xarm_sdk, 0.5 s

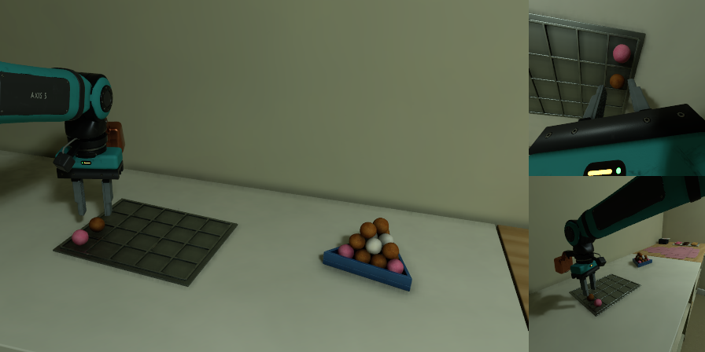R 735 315 57, 0 -1 -100, -59 81 -1, 39. Camera 166 -444 558, 76 50 -42, 56 -82 5
arm.set_servo_cartesian([734.6, 314.6, 56.7, -179.7, -0.2, -143.6])
arm.set_gripper_position(299)

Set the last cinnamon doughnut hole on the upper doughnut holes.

arm.set_servo_cartesian([734.2, 314.5, 36.9, -180.0, 0.1, -143.6])
